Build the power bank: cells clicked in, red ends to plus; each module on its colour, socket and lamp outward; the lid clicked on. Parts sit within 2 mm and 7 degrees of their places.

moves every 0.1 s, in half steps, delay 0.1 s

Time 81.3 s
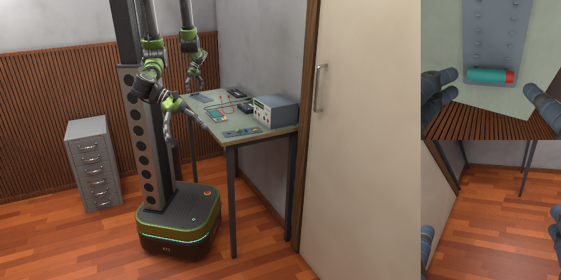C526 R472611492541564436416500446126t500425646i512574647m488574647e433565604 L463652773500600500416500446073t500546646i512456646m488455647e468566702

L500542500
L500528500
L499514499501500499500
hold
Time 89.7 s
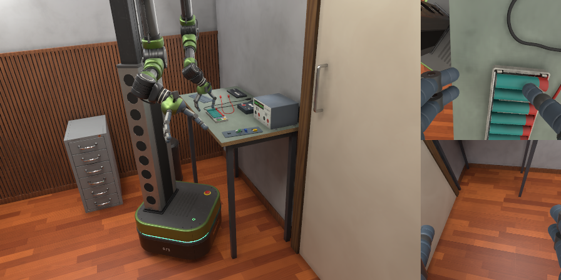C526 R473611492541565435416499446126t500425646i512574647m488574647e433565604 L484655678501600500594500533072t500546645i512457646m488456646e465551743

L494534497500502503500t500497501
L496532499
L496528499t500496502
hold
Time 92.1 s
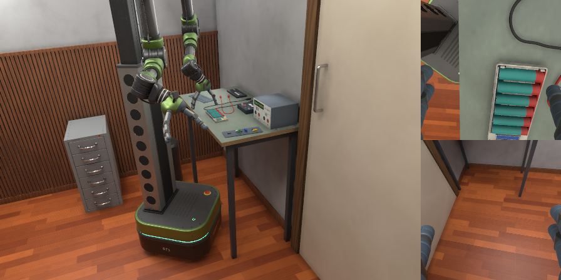C526 R472611492541565436416500446126t500425646i512574647m488574647e433565604 L483650677500600500595500532126t500574646i512427647m488427647e466550745

L508498485494480497500t500496500i500504500m500504500
L517496469488456495500t500488500i500512500m500512500
L531494447481422491500
L541492427474396490500t500489499i500511499m500511499
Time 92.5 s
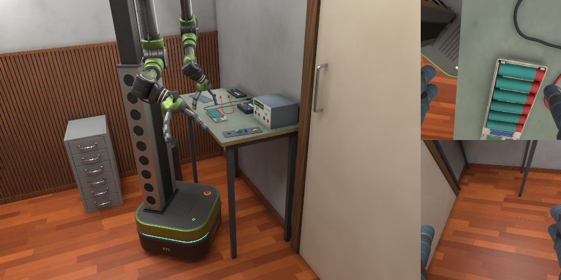C526 R472611492541565435416500446126t500425646i512574647m488574647e433565604 L484650676501600498592500540122t500571646i512431647m488431647e464550744

L551490414468378493500t500489499i500511499m500510499
L556488408462368498500t500489500i500511500m500511500
L559488408456364504500t500488500i500512500m500512500
L559488408452364508500t500487498i500513497m500513498
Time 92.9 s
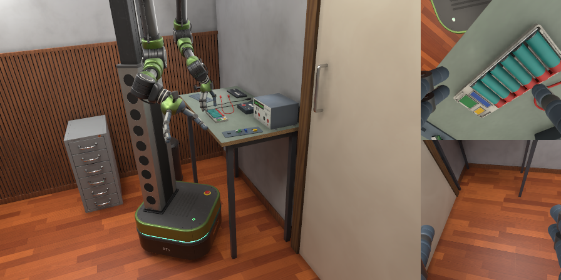C526 R472611492541565436416500446126t500425646i512574647m488574647e433565604 L491649663510598485553508584094t500556645i512445646m488445646e454557732

L559490408448366513500t500488495i500512494m500512494
L557488406444370517500t500487489i500513488m500513488
L557488406442372523500t500487486i500513487m500513486
L557486406436374529500t500494495i500501499m500501499
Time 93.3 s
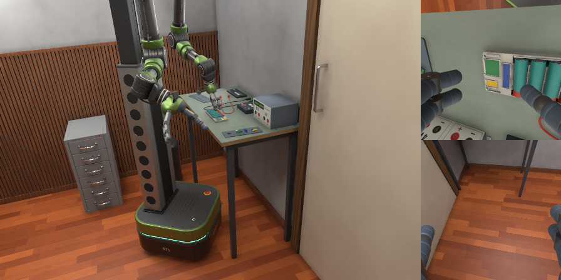C526 R472611491541565436416500446126t500425646i512574647m488574647e433565604 L500647648522593469483534592063t500541641i512461641m488461641e449561719

L560488406432378533500t500497499i500501500m500501500
L560490406428380538500t500497497i500502497m500503497
L557492406424384542500t500499498i500503497m500503497
L557492406420388547500t500497497i500503497m500503497
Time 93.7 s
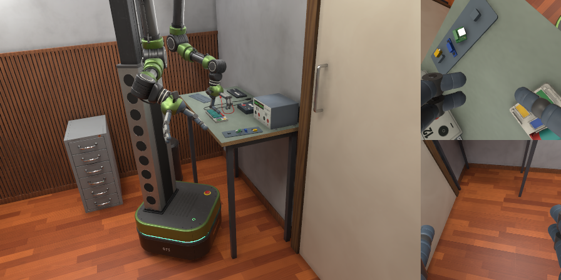C526 R472611491541565436416500446126t500425646i512574647m488574647e433565604 L511645630534583455422552536047t500533633i512468634m488468634e449563710

L556492411418396550500t500500497i500500497m500500497
L555490415419404551500t500501500i500499500m500499500
L546492431430422545500t500499499i500501499m500500499
L535494446445440534500t500501500i500499500m500499500
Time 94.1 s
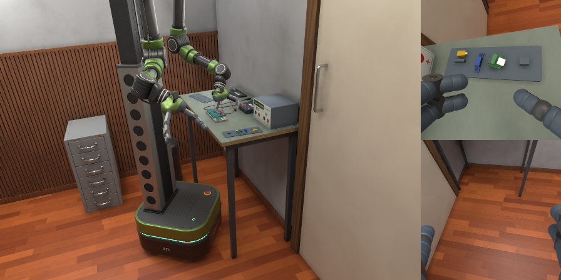C526 R472611491541565436416500446126t500425646i512574647m488574647e433565604 L520644616542571443410528468047t500532631i512468632m488469632e450565704

L521498468466464520500t500498499i500501499m500501499
Lt500496498i500503499m500503499
Lt500495498
Lt500499499i500499500m500499500
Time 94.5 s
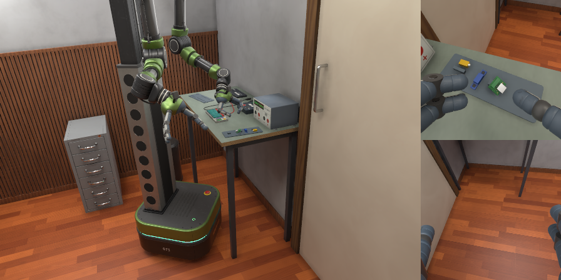C526 R472611491541565436416500446126t500425646i512574647m488574647e433565604 L523643610546565440416510446045t500531630i512469632m488469632e453565701

Lt500502500i500500499m500500499
hold
hold
hold
hold
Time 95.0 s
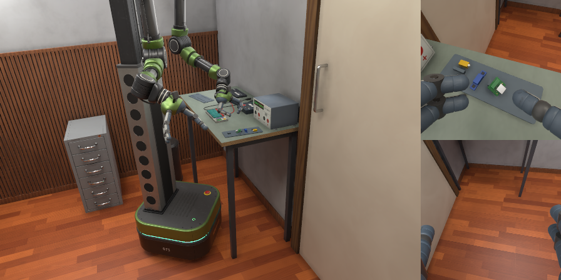C526 R472611491541565436416500446126t500425646i512574647m488574647e433565604 L523643610547564439417509446043t500531629i512470631m488470631e453565701

L496498502
hold
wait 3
L501506493517506499500t500495500i500505500m500505500
L502514486537514498500
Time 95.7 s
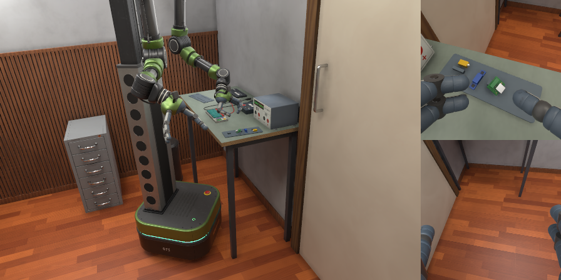C526 R472611491541565436416500446126t500425646i512574647m488574647e433565604 L523643610547564439417509446043t500531629i512470631m488470631e452565702

L507528474565526496500i500505500m500505500
L511538467586536497500t500495500i500505500m500505500
L515544462600544499500t500499500i500501500m500501500
L516544461602548503500t500497499i500502499m500503499
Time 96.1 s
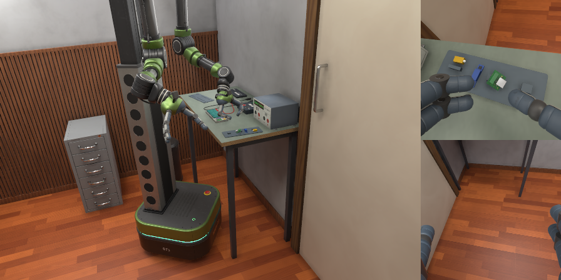C526 R472611492541564435416500446126t500425646i512574647m488574647e433565604 L523647607541579454411523460033t500526629i512476630m488476631e460567697

L515534468590542505500t500499500i500501500m500501500
L511524475571534507500t500497499i500502499m500502499
L505512486544522508500t500500501i500500501m500500501
Lt500498500i500502500m500502500
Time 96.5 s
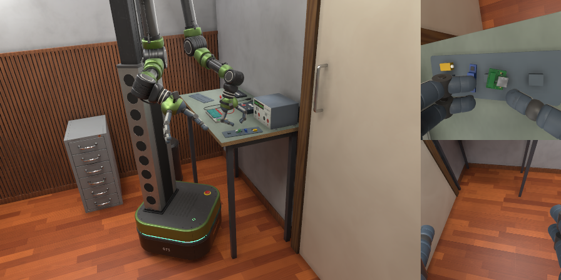C526 R473611491541565436416500446126t500425646i512574647m488574647e433565604 L526654602533594489405532497028t500523629i512478630m488478630e477565675

Lt500500501i500500501m500501500
Lt500497499i500502499m500502499
Lt500500501i500500501m500500501
hold
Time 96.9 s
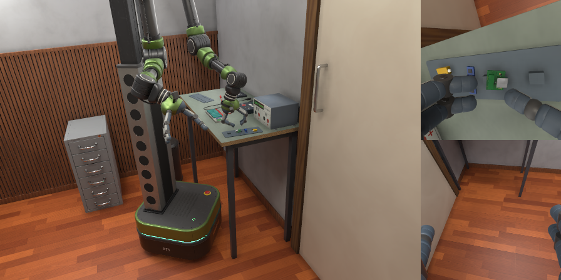C526 R472611491541565436416500446126t500425646i512574647m488574647e433565604 L526655601530595496405530505026t500522629i512478630m488479630e481563669

L499502501i500500501m500499501
L500516503503498500500t500501500
L499532504503496500500
L499540504503496500500
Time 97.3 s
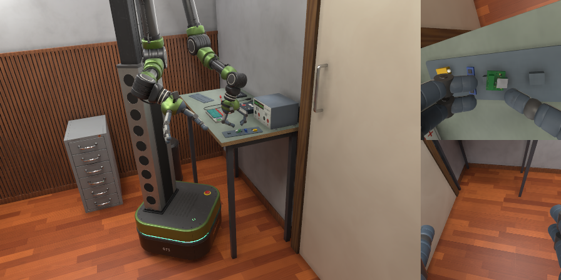C526 R473611491541565436416500446126t500425646i512574647m488574647e433565604 L526656601530595497405530504026t500522630i512478631m488478631e481563668

L499536504
L500524503
hold
hold
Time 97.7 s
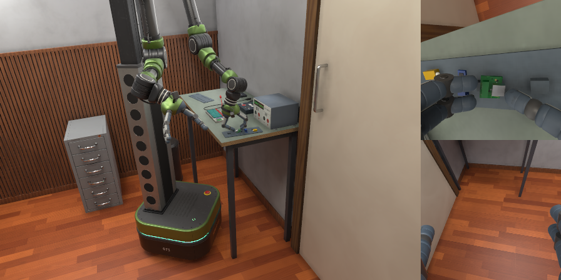C526 R472611491541565436416500446126t500425646i512574647m488574647e433565604 L526661602530595499405530503027t500523629i512479631m488478631e483562665

hold
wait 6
Lt500495500i500506499m500506499
hold
Lt500495500
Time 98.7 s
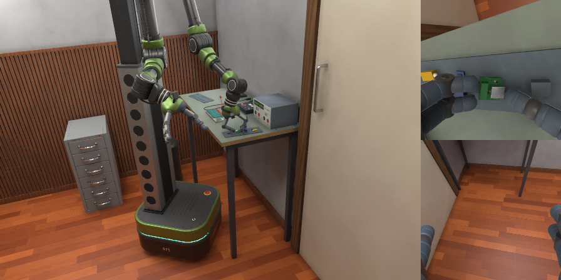C526 R472611491541565436416500446126t500425646i512574647m488574647e433565604 L526662602530595499405530503023t500521629i512481631m488480631e484562665

Lt500495500i500505500m500505500
Lt500499499i500501500m500501500
Lt500497498i500502499m500502499
hold
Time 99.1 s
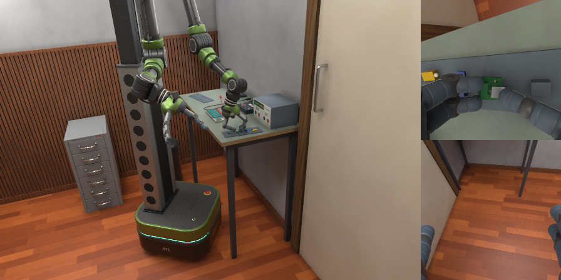C526 R472611491541565436416500446126t500425646i512574647m488574647e433565604 L526662602530595498405530503015t500516629i512484631m488484631e484562665

Lt500497499i500503499m500503499
Lt500496499i500504499
hold
L500500503
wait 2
L499480504500496500500
L495462512496488502500
L486460525490468505500
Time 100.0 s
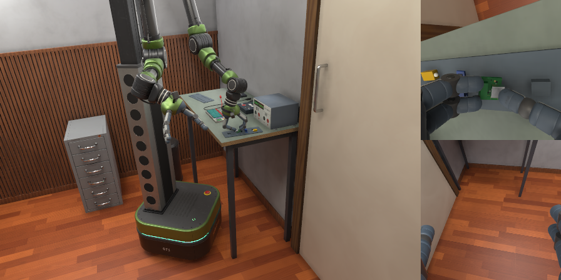C526 R472611491541565436416500446126t500425646i512574647m488574647e433565604 L526662602530595498405530503015t500516629i512484631m488484631e484562665

L474470547482444508500
L463484569475414513500
L452490586468392517500
L447494598466374520500
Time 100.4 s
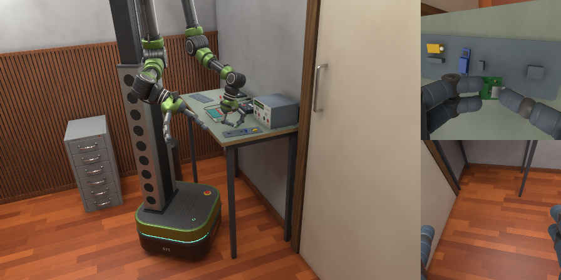C526 R473611491541565436416500446126t500425646i512574647m488574647e433565604 L524657606527596499405527484015t500517629i512485631m488484631e477565676

L443496602467366522500
L442498604470362521500
L442498604473362524500
L443498602477366522500
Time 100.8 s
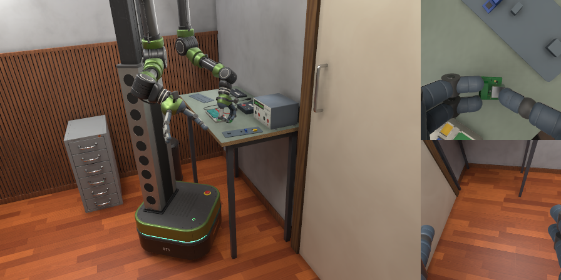C526 R472611491541565436416500446126t500425646i512574647m488574647e433565604 L516656621518598497435510424015t500517629i512485631m488484631e461567696

L446498596480372522500
L455498580485392519500
L464498561489416515500
L479500538495448509500
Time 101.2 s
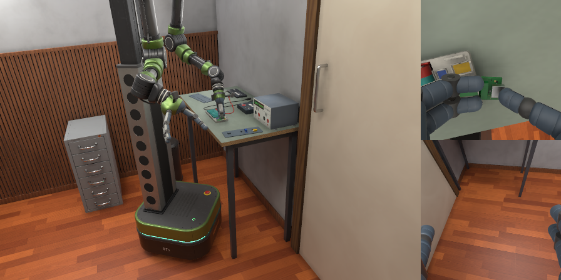C526 R472611491541565436416500446126t500425646i512574647m488574647e433565604 L506656638507600494509494401015t500517629i512485631m488484631e444562711

hold
L496500507499490501500
hold
hold
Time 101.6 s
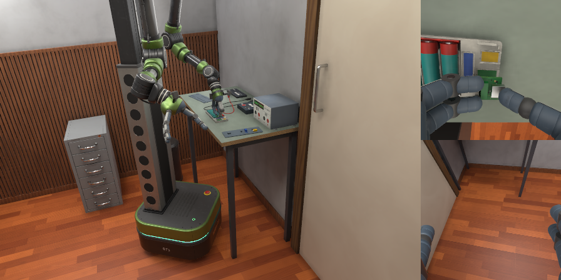C526 R472611492541565436416500446126t500425646i512574647m488574647e433565604 L503656642504600493532492405015t500517629i512485631m488484631e440560715

hold
L497512503500502497500
L497524506
L497530506
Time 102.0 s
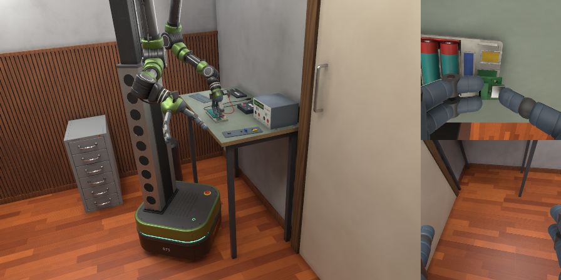C526 R472611491541565436416500446126t500425646i512574647m488574647e433565604 L503656642505600493532492406015t500517629i512485631m488484631e440560715

L499526504
L499516501
hold
hold
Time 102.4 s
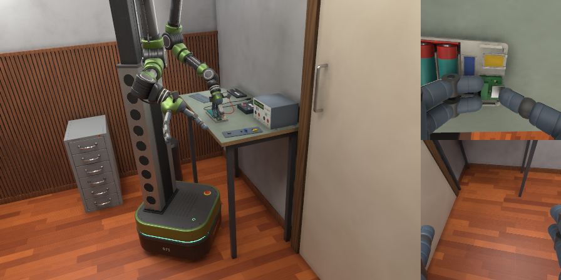C526 R472611491541565436416500446126t500425646i512574647m488574647e433565604 L503660643506600493531491405015t500517629i512485631m488484631e441561714

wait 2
Lt500498498i500502499m500501499
Lt500500501i500501500m500501500
Lt500502500i500498500m500498500
Lt500503500i500497500m500497500
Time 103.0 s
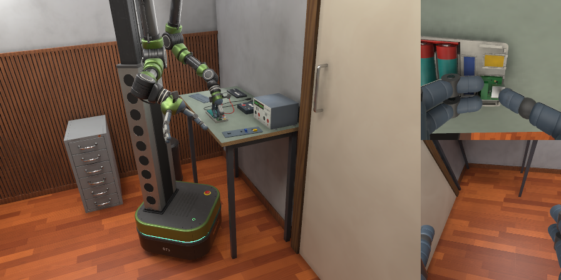C526 R472611491541565436416500446126t500425646i512574647m488574647e433565604 L503660643506600493531491405015t500517629i512485631m488484631e441561714

Lt500505500i500494500m500494500
Lt500505500
hold
hold
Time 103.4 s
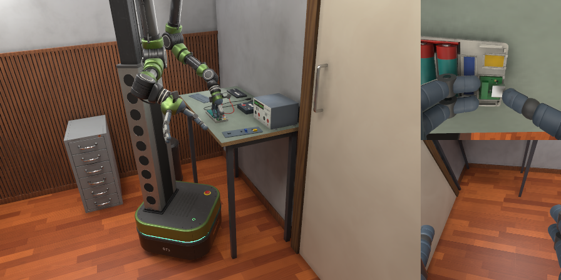C526 R472611491541565436416500446126t500425646i512574647m488574647e433565604 L503660643505600493531491405022t500520630i512481631m488481631e441561714

hold
hold
L506478505501506499500t500495500i500505500m500505500
L516460515503512497500
L542456540505528497500t500495500i500505500m500505500
